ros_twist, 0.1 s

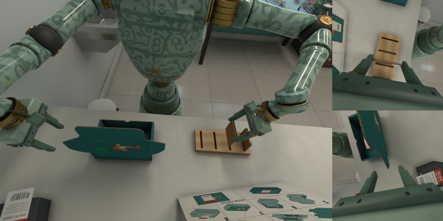R 611 -185 228, -11 21 -97, 98 18 -8, 60. L 396 373 133, 8 -46 -88, -99 -16 -1, 80. Base. Camera 759 158 682, -57 -8 -82, -21 98 5

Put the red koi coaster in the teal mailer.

right_twist: {linear: {x: 0.000, y: 0.000, z: 0.000}, angular: {x: 0.00, y: 0.00, z: 0.00}}
right_gripper: {position: 0.060}
left_twist: {linear: {x: 0.044, y: -0.235, z: 0.108}, angular: {x: 0.12, y: 0.14, z: 0.59}}
left_gripper: {position: 0.075}
cmd_vel: {linear: {x: 0.000, y: 0.000}, angular: {z: 0.00}}
